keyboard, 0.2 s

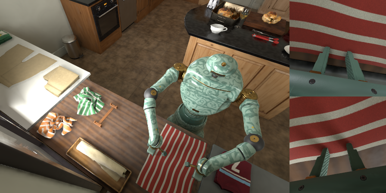R 81 1106 314, 0 100 -1, -52 -1 -85, 37. L 354 1106 168, 1 100 -1, 53 0 85, 35. Base. Camera 1920, 1 81 58, 100 -2 0

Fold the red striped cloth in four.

R> a1 f1 x8 L> a1 r1 s1 x4
